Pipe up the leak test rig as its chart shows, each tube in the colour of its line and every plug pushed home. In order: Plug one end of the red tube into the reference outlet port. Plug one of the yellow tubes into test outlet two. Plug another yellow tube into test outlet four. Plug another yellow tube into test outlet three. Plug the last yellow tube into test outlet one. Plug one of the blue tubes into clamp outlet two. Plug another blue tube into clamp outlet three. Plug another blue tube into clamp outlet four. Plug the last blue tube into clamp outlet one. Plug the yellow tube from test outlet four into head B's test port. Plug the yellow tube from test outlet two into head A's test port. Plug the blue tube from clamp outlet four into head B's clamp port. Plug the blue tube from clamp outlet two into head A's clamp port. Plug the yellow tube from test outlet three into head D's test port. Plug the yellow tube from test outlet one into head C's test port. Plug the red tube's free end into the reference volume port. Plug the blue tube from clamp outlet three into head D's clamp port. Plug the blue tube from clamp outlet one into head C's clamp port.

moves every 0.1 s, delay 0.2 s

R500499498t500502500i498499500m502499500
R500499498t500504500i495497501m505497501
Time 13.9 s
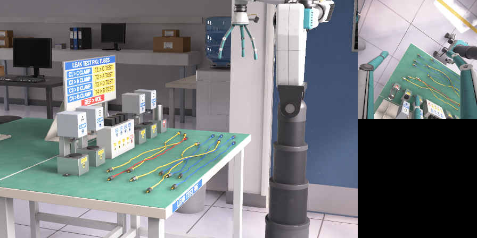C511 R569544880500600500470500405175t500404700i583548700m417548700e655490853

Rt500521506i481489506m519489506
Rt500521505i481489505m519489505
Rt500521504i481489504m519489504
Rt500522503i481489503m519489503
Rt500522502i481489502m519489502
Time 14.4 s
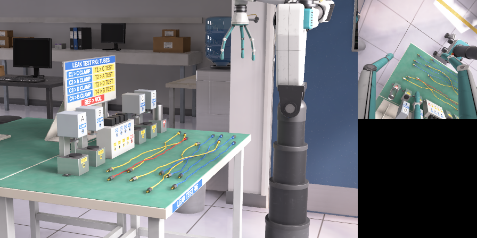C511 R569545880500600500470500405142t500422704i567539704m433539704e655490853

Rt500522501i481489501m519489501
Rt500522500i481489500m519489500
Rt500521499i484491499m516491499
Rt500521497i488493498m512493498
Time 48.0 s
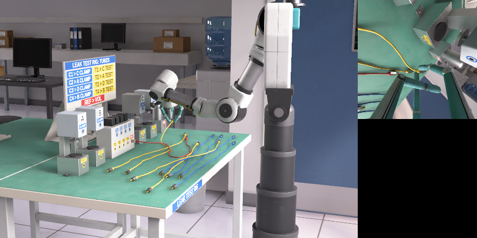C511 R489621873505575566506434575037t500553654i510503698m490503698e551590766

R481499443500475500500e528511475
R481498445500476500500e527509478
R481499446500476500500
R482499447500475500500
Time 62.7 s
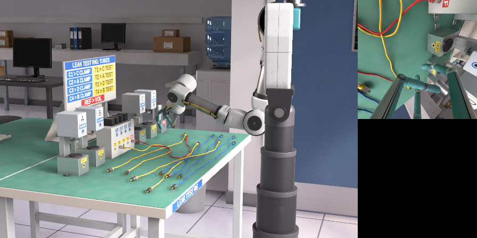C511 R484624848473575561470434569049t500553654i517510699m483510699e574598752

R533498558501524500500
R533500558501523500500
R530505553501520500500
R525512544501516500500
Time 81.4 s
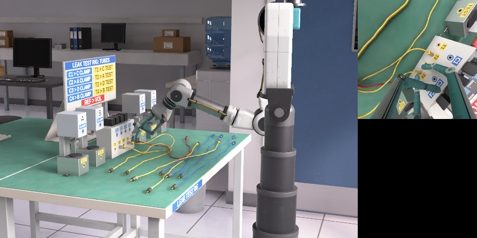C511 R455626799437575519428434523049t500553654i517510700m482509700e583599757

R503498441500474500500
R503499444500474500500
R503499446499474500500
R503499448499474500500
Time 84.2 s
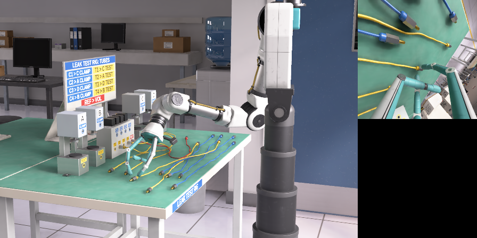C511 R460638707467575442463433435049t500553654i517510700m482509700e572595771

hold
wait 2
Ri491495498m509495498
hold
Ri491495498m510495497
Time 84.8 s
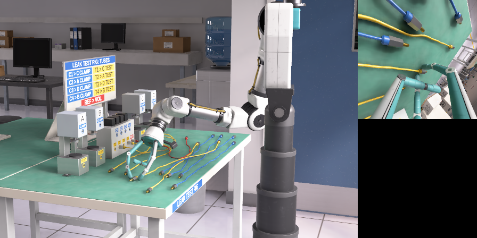C511 R460641707467574441464433436049t500553654i517510700m482510700e573596771

Ri492495498m510494497
Ri492494498
hold
Rm508497497
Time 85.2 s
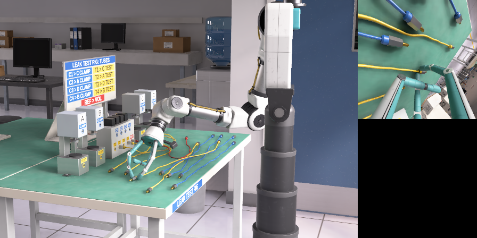C511 R460640707467574441464432436039t500553654i511506698m489506698e573596771

hold
Ri491496497m507498498
hold
Ri491495497
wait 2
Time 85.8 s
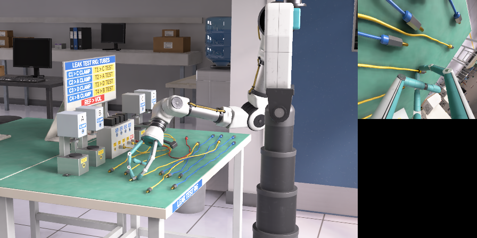C511 R460640707467574441464432436038t500553654i511506699m490505698e573596771

R501500500
R501498500
R501496500
R501493499
R500488499
R500483498
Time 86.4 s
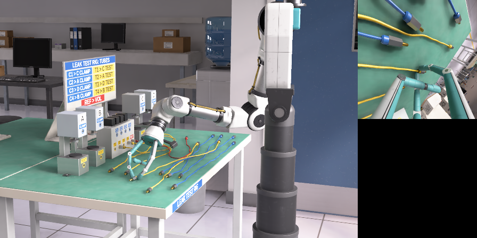C511 R460640708467574441464433436037t500553654i510504699m489504698e573595771

R500478499
R501477499
R501482499e497500499
hold
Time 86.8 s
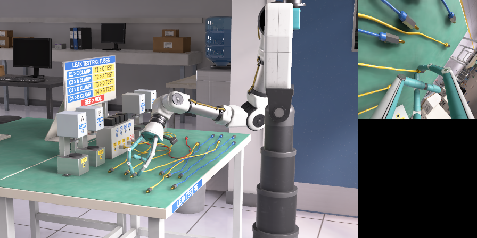C511 R460635708467574441464433435037t500553654i510502698m489504698e572595772

R501495498
hold
hold
hold
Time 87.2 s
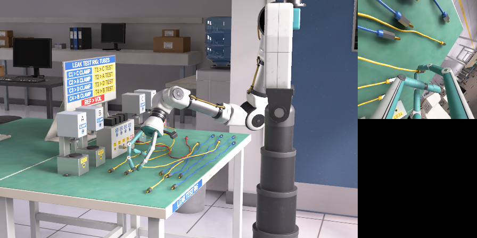C511 R460631708467574441464433436037t500553654i510502698m489504698e571595772

R501487508500504500500
R501476518500509500500
R501471533500516500500
R502474544500521500500
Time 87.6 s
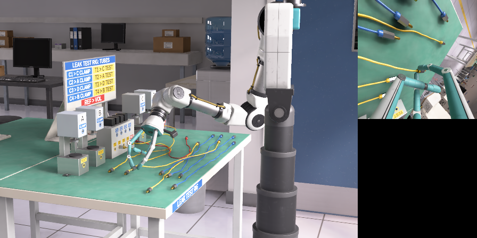C511 R460629709466574442463433436037t500553654i510502698m489504698e571595772

R502482551500524500500
R502489552500525500500e529503498
R502495550500525500500e528504492
R501498548501525500500e526504487
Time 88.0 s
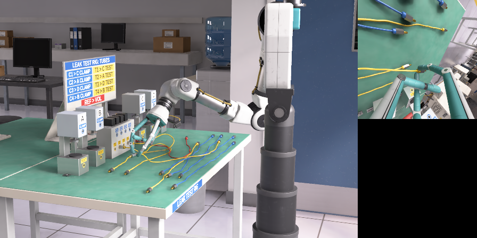C511 R459622724454574451449433447037t500553654i510502698m489504698e578596773

R501499546501525501500
R501499545501526501500
R501499544500526501500
R501498543500526500500
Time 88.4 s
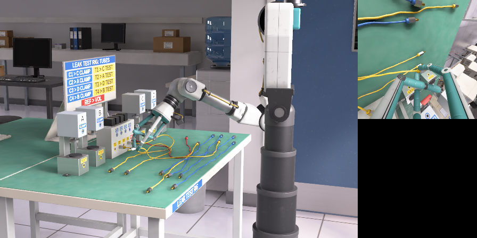C511 R459621741442574466436432463037t500553654i510502698m489504699e586597770

R501499543501525500500
R501499543501525500500
R500499544501526501500
R500499544501526501500
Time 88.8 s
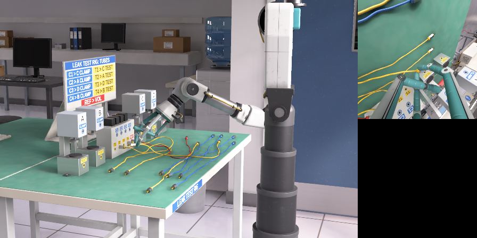C511 R458621757434574484428432483037t500553654i510502698m489504699e591598764

R500499545501526501500
R499500548501526500500
R499502550500526500500
R498506551500525500500
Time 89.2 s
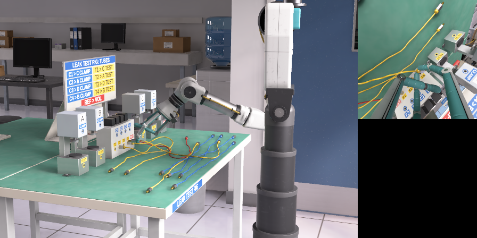C511 R457621773432573504427432504037t500553654i510502698m489504699e591599757

R495517546501523501500
R491526537501520501500
R487528525501514500500
R485523515501508500500
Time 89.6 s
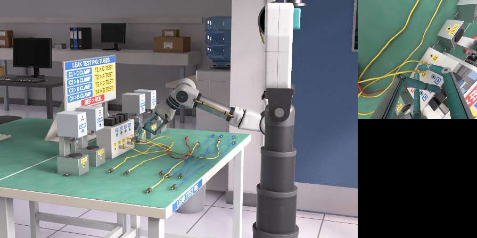C511 R456625791435573522431432524037t500553654i510502698m489504699e587599751

R488514508
hold
hold
hold
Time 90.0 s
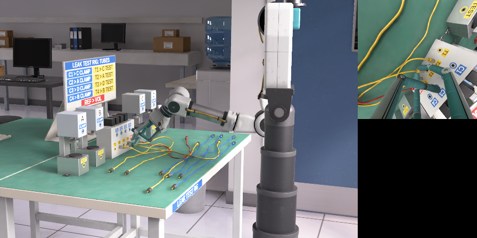C511 R452632797438573528433432530037t500553654i510502698m489504699e581599749

hold
R498499500
R495499502
R494499503
R494499502
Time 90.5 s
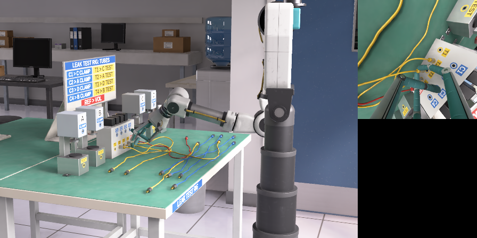C511 R451632797438573529434432530037t500553654i510502698m489504699e581599749

R496498501
R496498500
R496498501
R495498501
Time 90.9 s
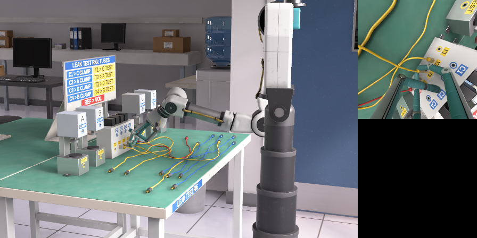C511 R449632798438573529433432530037t500553654i510501698m489504698e579598750

R495497501
R495497501
hold
Ri493504499m508504499
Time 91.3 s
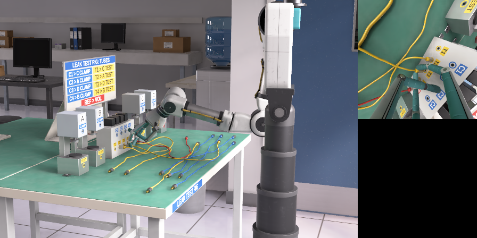C511 R448632799438573529433432530036t500553654i509497697m489500698e578598750

hold
Rm507505499
hold
hold
R501499499i494505500
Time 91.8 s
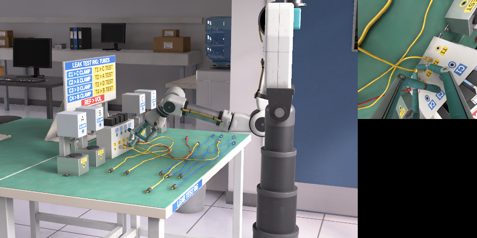C511 R448632799438573529433432530036t500553654i509497697m489499697e577598750

R505500497m507505500
R508500496
R510500495i493503499m507502499
R509499496i492499497m508498497
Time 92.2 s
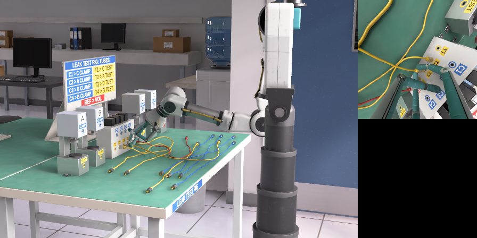C511 R449632799438573529433432530036t500553654i509498698m489501698e578598750

Rm508496497
hold
hold
hold
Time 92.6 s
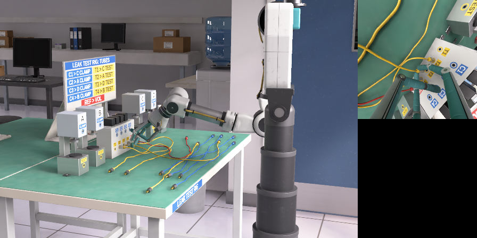C511 R451632798438573529434431530036t500553654i509500698m489503698e580599749

R498499499
R496499500
R494498500
R494498501
